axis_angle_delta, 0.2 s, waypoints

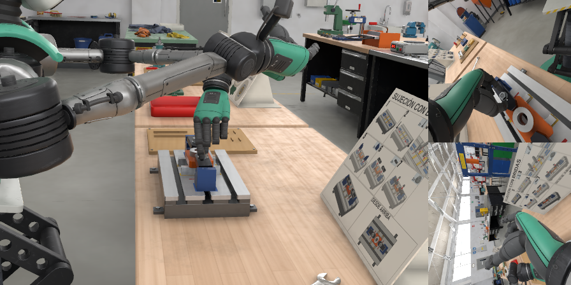R 542 -271 382, 46 80 39, 82 -20 -54, 72, tips 15 -12 123, 15 105 124, 6 43 74, -10 40 66, -21 39 60. L 456 -84 104, 1 -1 -100, 53 85 -1, 17, tips 15 -25 124, 15 -69 125, 6 -43 74, -10 -40 66, -21 -39 60. Base. Camera 32 -1099 437, 39 88 -27, 92 -39 4

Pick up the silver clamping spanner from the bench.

right position: 0.4 -3.7 2.3; rotation: 0.99 0.13 -0.11 32.6; gripper: 7.2; thumb: 0.0 0.0 0.0; index: 0.0 0.0 0.0; middle: 0.0 0.0 0.0; ring: 0.0 0.0 0.0; little: 0.0 0.0 0.0
left gripper: 1.7; thumb: 0.0 0.0 0.0; index: -0.1 0.1 0.0; middle: 0.0 0.0 0.0; ring: 0.0 0.0 -0.1; little: 0.0 0.0 0.0
